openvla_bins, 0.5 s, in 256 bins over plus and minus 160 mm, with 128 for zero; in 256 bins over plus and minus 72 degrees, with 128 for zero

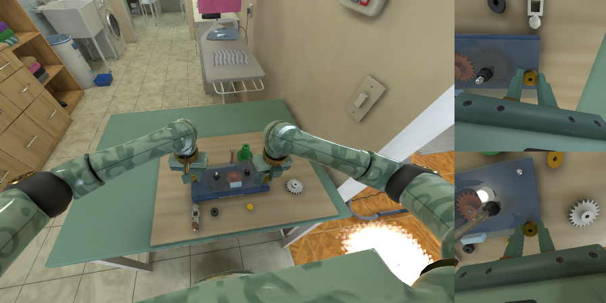R 136 94 591, -1 63 78, 98 -16 13, 24. L -118 91 594, 0 64 77, -100 -4 4, 24. Base. Head -10 51. Camera 602, 0 -63 -78

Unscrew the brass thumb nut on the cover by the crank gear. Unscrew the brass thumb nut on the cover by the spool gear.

128 128 128 128 64 48 1 128 128 128 128 62 50 0 128 128 128 128 128
